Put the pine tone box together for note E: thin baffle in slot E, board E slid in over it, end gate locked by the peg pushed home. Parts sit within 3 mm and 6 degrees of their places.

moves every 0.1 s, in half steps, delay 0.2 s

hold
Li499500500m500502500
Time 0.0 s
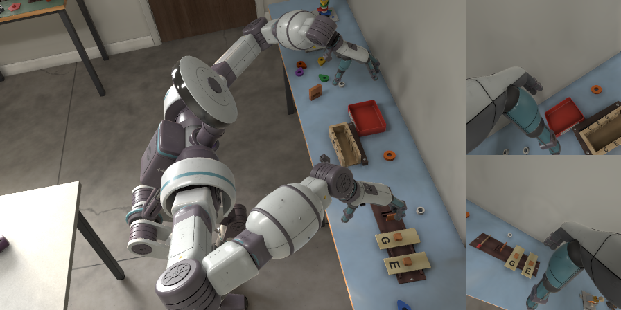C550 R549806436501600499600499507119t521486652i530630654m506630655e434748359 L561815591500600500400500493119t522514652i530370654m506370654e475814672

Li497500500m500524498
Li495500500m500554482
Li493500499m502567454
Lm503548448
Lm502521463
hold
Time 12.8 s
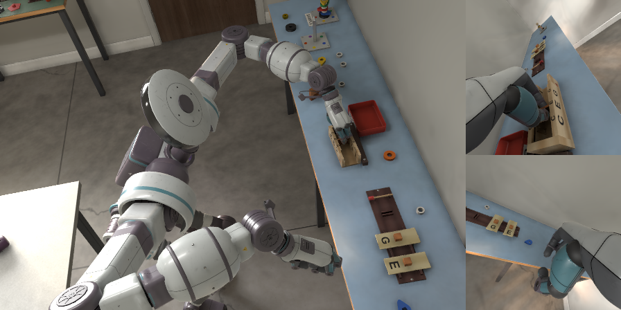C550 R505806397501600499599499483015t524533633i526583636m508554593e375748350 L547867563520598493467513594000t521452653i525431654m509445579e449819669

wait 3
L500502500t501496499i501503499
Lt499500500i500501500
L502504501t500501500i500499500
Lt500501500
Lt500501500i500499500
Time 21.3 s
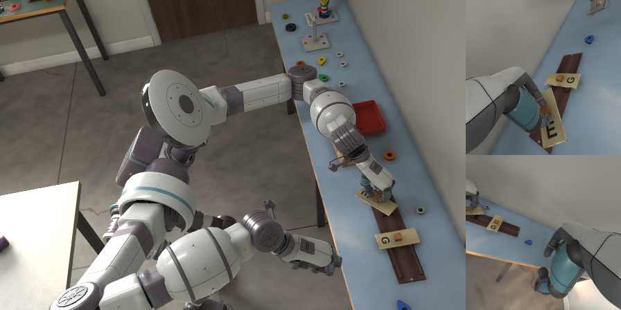C550 R505806397501600499599499483015t524533633i526583636m508554593e375749350 L564855490505600502424502566008t522462652i524423655m509444578e511830613

L480498586495540506500
L482498588496540505500
L482500588496538505500
L482502585495538506500
L484504576495534506500
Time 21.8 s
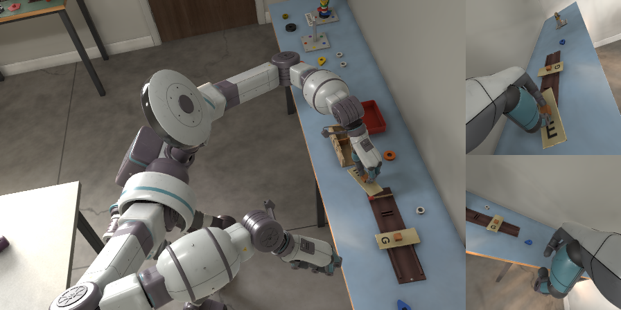C550 R505806397501600499599499483015t524533633i526583636m508554593e375748350 L558854511503600498451503587008t522462652i524423655m509444578e497829634

L489506565498528506500e465494541
L492508546499520504500
L493510529500514503500
L498510514
L499506507
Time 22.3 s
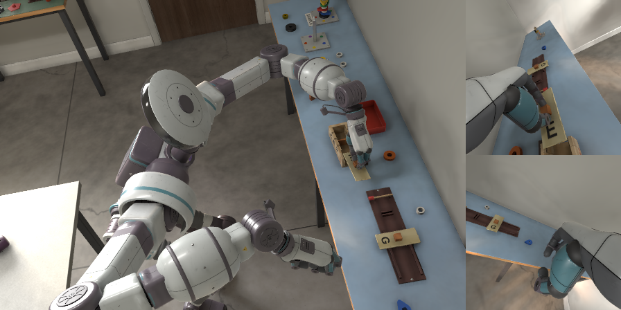C550 R505806397501600499599499483015t524533633i526583636m508554593e375748350 L555856525499600495471505596008t522462652i524423655m509444578e488829643

hold
L500500500500502500500
hold
hold
hold
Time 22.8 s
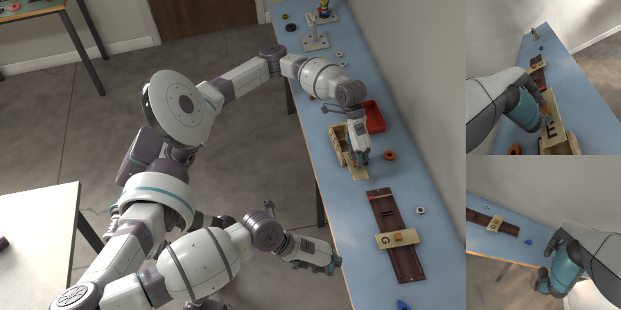C550 R505806397501600499599499483015t524533633i526583636m508554593e375748350 L555856526499600495473505596008t522462652i524423655m509444578e487829644

L499502502502500501500
L497504503503500500500
L498510506
L499512510
L502512513
L505508512
